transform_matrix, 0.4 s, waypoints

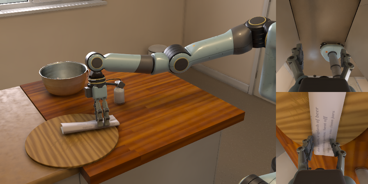R 661 -415 935, 7 22 -97, -15 -96 -23, 56. L 608 241 856, -10 0 -99, 0 -100 0, 104. Camera 1105 507 1565, -50 -75 -45, -83 55 0
right matrix: 0.986 -0.149 0.074 0.661 -0.162 -0.963 0.217 -0.415 0.039 -0.226 -0.973 0.935; gripper: 0.056
left matrix: 0.995 0.000 -0.101 0.608 0.000 -1.000 -0.001 0.241 -0.101 0.001 -0.995 0.856; gripper: 0.104

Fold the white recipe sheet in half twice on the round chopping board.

right matrix: 0.988 -0.152 0.010 0.661 -0.152 -0.988 0.015 -0.414 0.007 -0.016 -1.000 0.924
left matrix: 0.995 0.000 -0.100 0.608 0.000 -1.000 -0.001 0.241 -0.100 0.001 -0.995 0.856
